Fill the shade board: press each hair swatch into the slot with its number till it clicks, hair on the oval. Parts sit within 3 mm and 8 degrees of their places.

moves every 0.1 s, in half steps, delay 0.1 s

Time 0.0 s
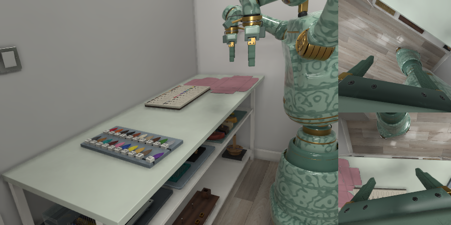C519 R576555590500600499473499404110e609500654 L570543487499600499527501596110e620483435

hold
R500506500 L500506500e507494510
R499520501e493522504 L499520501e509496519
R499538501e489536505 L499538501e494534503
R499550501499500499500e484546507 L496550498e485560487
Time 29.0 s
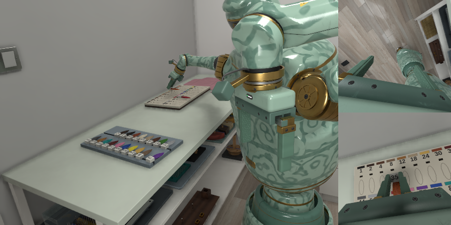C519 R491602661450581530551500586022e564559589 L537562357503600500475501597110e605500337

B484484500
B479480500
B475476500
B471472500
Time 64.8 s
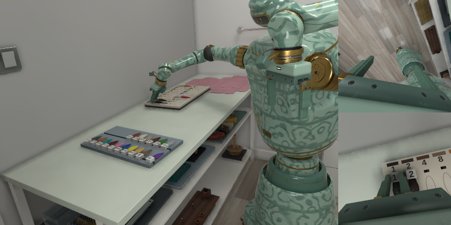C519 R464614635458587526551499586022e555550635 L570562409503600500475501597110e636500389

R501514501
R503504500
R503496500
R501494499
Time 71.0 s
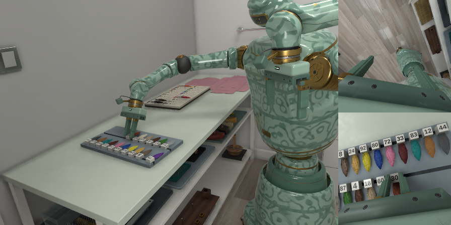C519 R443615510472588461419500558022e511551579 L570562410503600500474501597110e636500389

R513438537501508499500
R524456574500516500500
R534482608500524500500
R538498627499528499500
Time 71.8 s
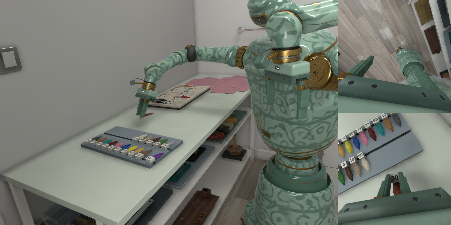C519 R456606550461588472441500581022e529544615 L570562410503600500474501597110e637500389

R539500628500530500500
R539500628501530499500
R539498628501528499500
R539498628500528500500
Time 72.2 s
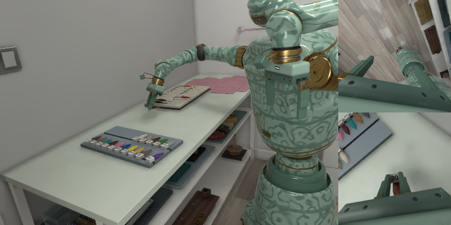C519 R464605577456588480459500591022e546547630 L570562410503600500474501597110e637500389

R539500628500528500500
R538500627499528499500
R539498625500530497500
R541498627501530499500e579520522
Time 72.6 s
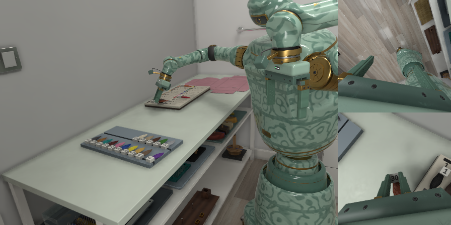C519 R472605604453588489479501598022e564550638 L570562410503600500474501597110e637500389

R539498628500528500500e573522516
R538500627500528500500e566522512
R538498627500528500500e559518507
R541498627501528499500e549514506
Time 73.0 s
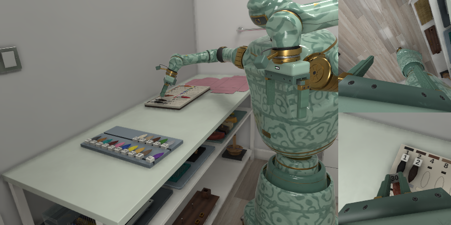C519 R480604632452588499500501600022e578555641 L570562410503600500474501597110e637500389

R539498625501528499500e541510502
R539498625501530499500e535508502
R538498627501530501500e525506501
R539498628501530501500e517504500
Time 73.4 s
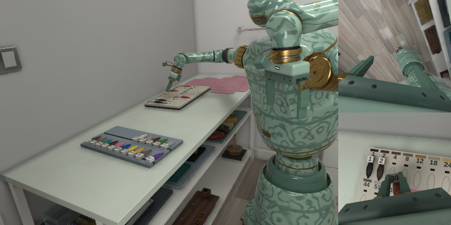C519 R489604658453588509520501598022e586557642 L570562410503600500474501597110e636500389

R539498628500528500500e508500500
R541496627501528499500e497498500
R539496625503528500500e487496501
R535502618503528500500e479494501
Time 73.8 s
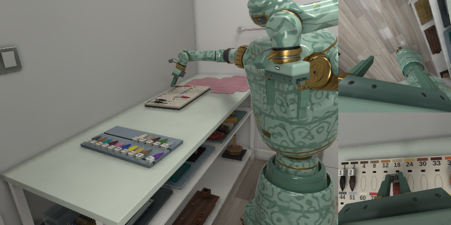C519 R498604685456588518540501592022e586557642 L570562410503600500474501597110e637500389

R530508604501524501500e470494498
R520516567501516501500e475502499
R509522533503508500500e486502500
R501516510
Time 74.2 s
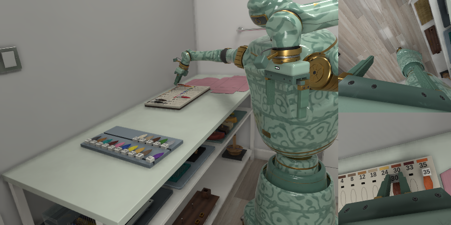C519 R503607700459588524551501586022e582557642 L570562410503600500474501597110e637500389

hold
hold
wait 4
R501506499
R504514499501502499500
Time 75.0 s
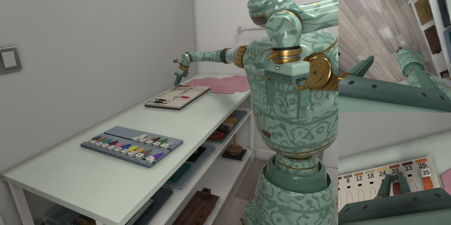C519 R503608701459588525551500586022e581556642 L570562410503600500474501597110e637500389

R504518499
R503516500
R500514500
R500512500
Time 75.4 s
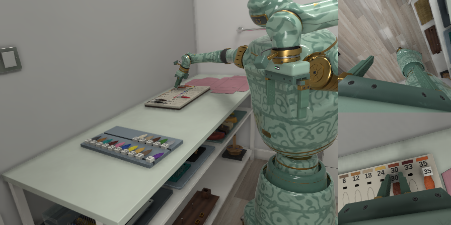C519 R503612700460588525552499586022e582557642 L570562410503600500474501597110e637500389

R500516500
R500522500
R500526500
R500538500
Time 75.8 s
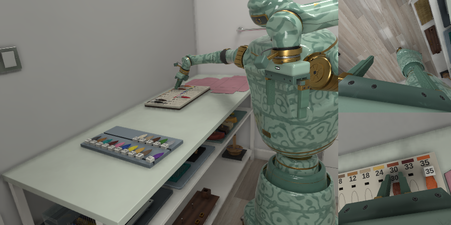C519 R503614701459587526552499586022e581557642 L570562409503600500475501597110e636500389

R500538500
R501538501
hold
hold
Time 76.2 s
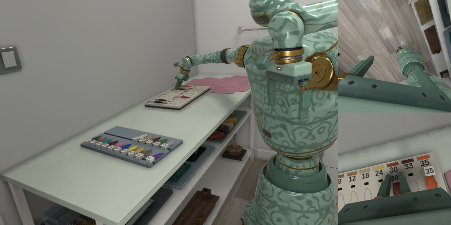C519 R503614701458587527552499586022e581557642 L570563409503600500475501597110e636500389

R500528500
R500516500
R500504500
R499496499
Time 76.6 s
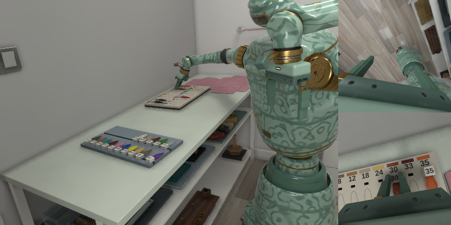C519 R503614701459587526552498586022e582557642 L570562410503600500474501597110e637500389

R499492499
hold
hold
R499492499499500499510
R499492499499500499507
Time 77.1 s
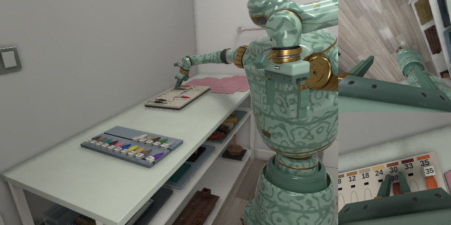C519 R503614701459588526552498586022e582557642 L570562410503600500474501597110e637500389

hold
hold
hold
R501486499e504504499
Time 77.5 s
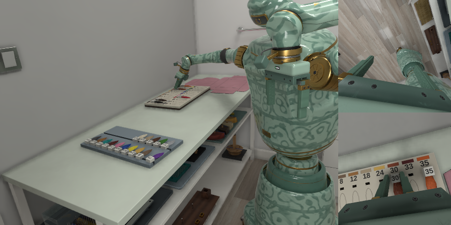C519 R503613700460588526552499586029e581557642 L570562410503600500474501597110e637500389

R502470496e506504500
R495456477500494500500
R487452452499488499500
R479468417500482497500
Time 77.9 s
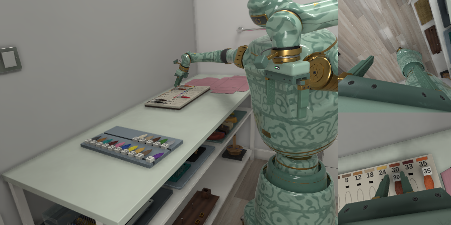C519 R502606697459588525549499587029e584556642 L570562410503600500474501597110e636500389

R472490389499476496500
R469502375499472496500e513504502
R469504372496472496500e507504499
R468502370496472496500e494500500
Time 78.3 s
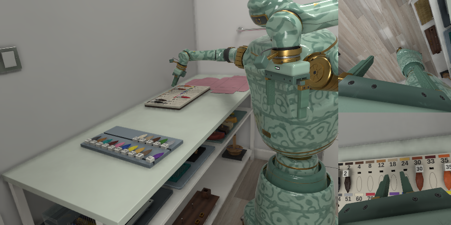C519 R496604674458589517534498594029e588556642 L570562410503600500474501597110e636500389

R468504370496470496500e484496501
R466504372499470496500e477496499
R468502373499472496500
R469502372497472494500
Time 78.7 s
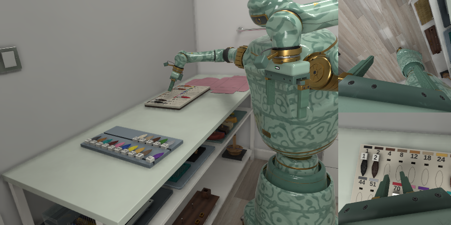C519 R489605648458591508514498599029e583555642 L570562410503600500474501597110e636500389

R471502373497472494500
R471502373499470496500
R469500375499470496500
R469500375500472494500
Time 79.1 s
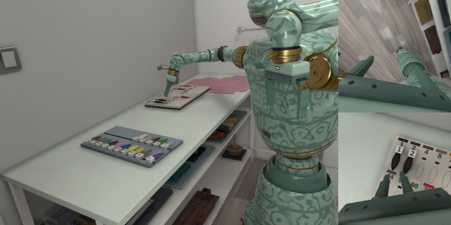C519 R482605621461592498493499600029e571552640 L570562410503600500474501597110e637500389

R469502375500472494500
R469502375500472494500
R471500376500472497500
R471500376500472497500e412480457
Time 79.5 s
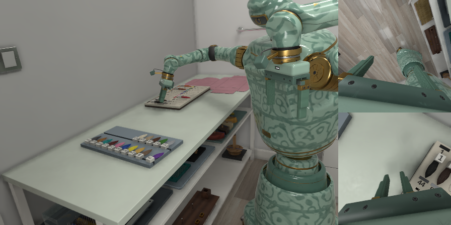C519 R475606594466594491473499596029e554549635 L570562410503600500474501597110e637500389

R472500378502472496500
R469496378502472496500
R471500376502472496500
R469500378502472496500
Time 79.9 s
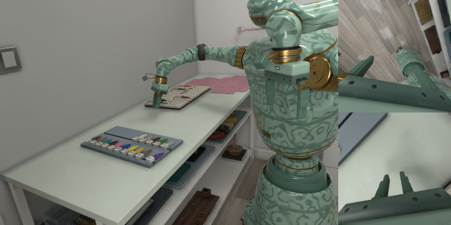C519 R469606568472595486454499589029e535545622 L570562410503600500474501597110e637500389

R469500378500472497500
R471500376501472499500
R471500379503472497500e436490401
R471498376503472497500
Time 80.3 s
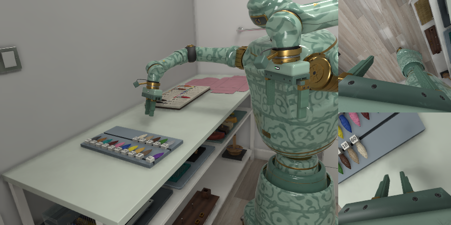C519 R463607541478596482436500577029e520543602 L570562410503600500474501597110e637500389

R471498379503474497500
R473500388501476499500
R474498400501478499500
R482498429500482500500
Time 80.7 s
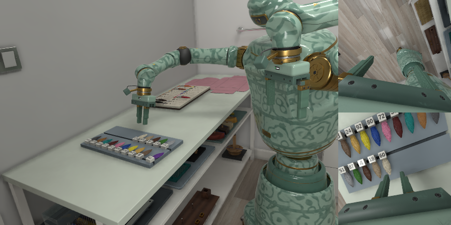C519 R457607516484597481423500564029e511543579 L569562410503600500474501597110e636500389

R488498456500490500500
R493498484500496500500
R497498497
hold
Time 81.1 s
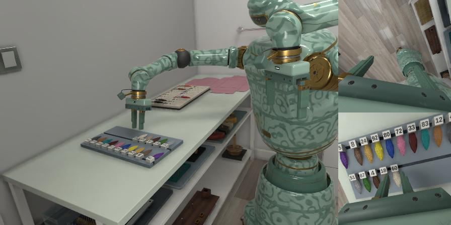C519 R454607508487597480419501558029e510544572 L570562410503600500474501597110e636500389

hold
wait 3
R496506493
R490516487
R488528481499500501500
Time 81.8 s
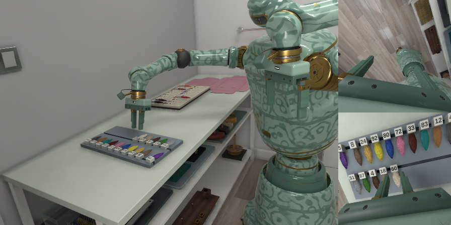C519 R454608507486597480419501558029e510545570 L570562410503600500474501597110e637500389

R486534483500500503500
R490534487
R496530496
R500522500
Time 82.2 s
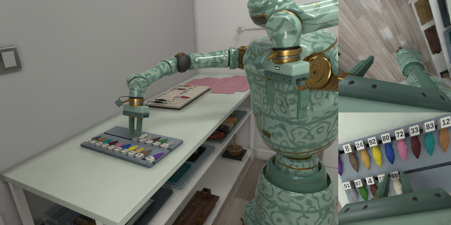C519 R451615504486597480419500558029e510550565 L570562410503600500474501597110e636500389

R501518501
hold
hold
hold
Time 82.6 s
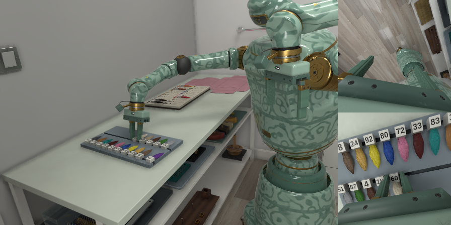C519 R451619504485597480419500558029e510551565 L570562410503600500474501597110e637500389

hold
R501500501500500500471
hold
hold
hold
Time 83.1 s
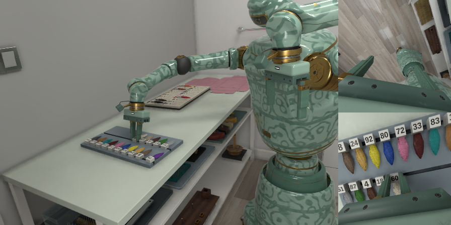C519 R451619504485597480419500558022e510551566 L570562410503600500474501597110e637500389

R500496500
R500484500
R501468501
R508448517500504500500
R516438537500512500500
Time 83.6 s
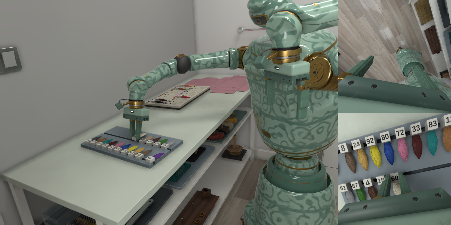C519 R451614504485597480419500558022e510548568 L570562410503600500474501597110e637500389

R528454573499524499500
R538482607499534499500
R544496624500538500500
R546498627501540499500
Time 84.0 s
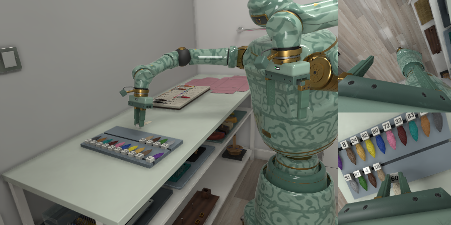C519 R457607521481597482432500573022e514542590 L570562410503600500474501597110e636500389

R548498626500540497500
R548500626500540497500
R548500626501540499500
R548498626501540499500
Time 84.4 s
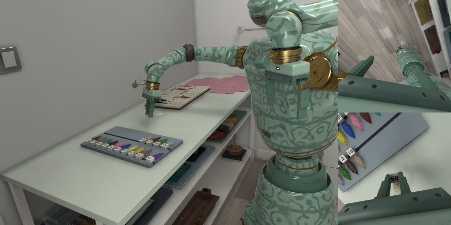C519 R467606548477597488455500589022e527542612 L570562410503600500474501597110e637500389

R548498626501540499500
R546498627500540497500
R548498626500540497500
R548498626501542499500
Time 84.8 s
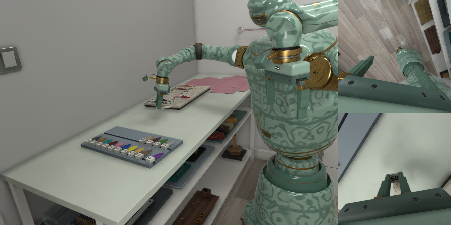C519 R477605574475597495482500598022e544545629 L570562410503600500474501597110e637500389

R548498626501540499500
R546498624501540499500
R546498627501540499500
R546498627500540500500e588528526
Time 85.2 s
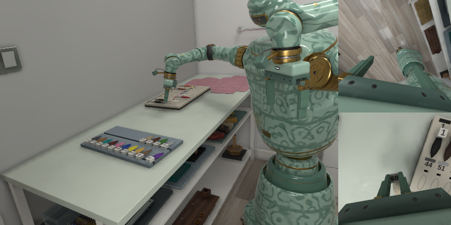C519 R486604600475597503511500599022e563550638 L570562410503600500474501597110e637500389

R548498626500540500500e584530519
R546500624501540499500e578528512
R544502619501538499500e562522507
R540508603501534499500
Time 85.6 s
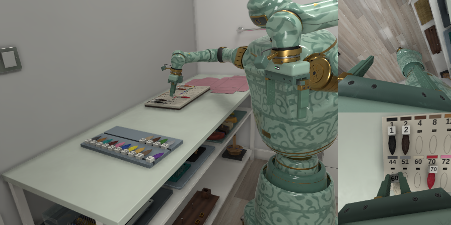C519 R496604626476597509539500592022e580556642 L570562410503600500474501597110e637500389

R527520569501522499500
R513526534501512499500
R504518513
hold
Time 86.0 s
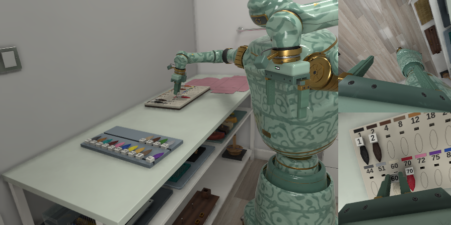C519 R501608638479597513552500586022e584557642 L570562410503600500474501597110e637500389

hold
hold
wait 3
R497508500
R496516498503500500500
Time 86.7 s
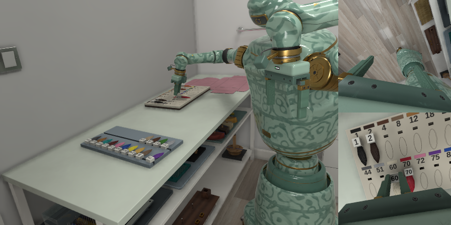C519 R501609639479597513552499586022e584557642 L570562410503600500474501597110e637500389

R496516498
R499514499
R500512500
R500514500
